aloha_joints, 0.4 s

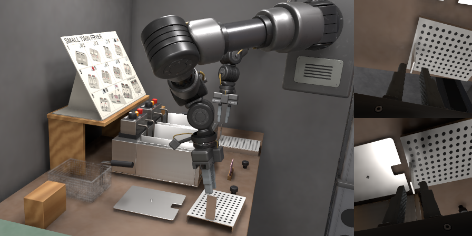R joints 85 51 -123 106 -47 -4 42, 432 -328 899, -3 21 -98, -99 -14 0, 23. L joints 81 52 -125 130 -62 -19 -15, 265 336 905, -21 -1 -98, 5 -100 0, 23. Torso joints 869. Base. Camera 0 1235 1378, 37 -88 -29, -91 -40 6
[1.412, 0.911, -2.187, 2.269, -1.082, -0.327, -0.260, 0.21, 1.481, 0.893, -2.141, 1.849, -0.816, -0.066, 0.740, 0.21, 0.869, 0.000, 0.000, 0.000]

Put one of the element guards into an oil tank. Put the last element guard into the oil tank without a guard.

[1.333, 0.912, -2.176, 2.225, -1.044, -0.377, -0.314, 0.21, 1.436, 0.868, -2.140, 1.812, -0.791, -0.080, 0.729, 0.21, 0.867, 0.000, 0.000, 0.000]
